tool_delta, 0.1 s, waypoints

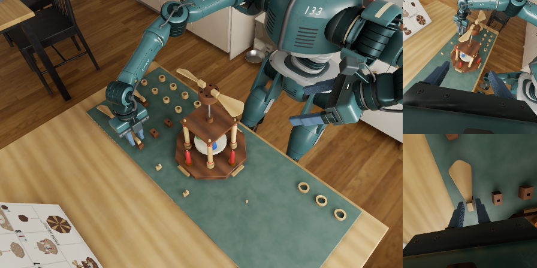R -253 787 592, 0 100 0, 72 0 69, 26. L 204 496 454, -69 62 38, 47 -1 88, 90. Base. Camera 833, -4 79 61, 100 5 0

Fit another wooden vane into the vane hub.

R499500499499500500474 L500500500500500500500 B500500500
